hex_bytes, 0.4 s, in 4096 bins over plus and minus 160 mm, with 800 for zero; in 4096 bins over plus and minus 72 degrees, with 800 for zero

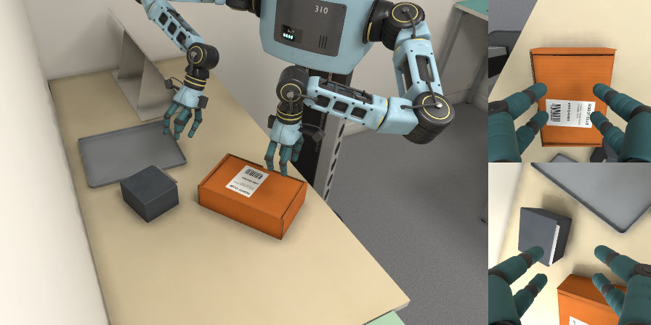R -160 692 941, -31 89 -35, 44 46 78, 55, tips 19 -36 131, 19 35 131, -19 35 131, -19 -35 131. L 123 670 796, 0 100 0, -48 0 -88, 50, tips 19 33 131, 19 -33 131, -19 -33 131, -19 33 131. Base. Camera 858, 2 65 76, 100 -3 0

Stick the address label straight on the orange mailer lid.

done
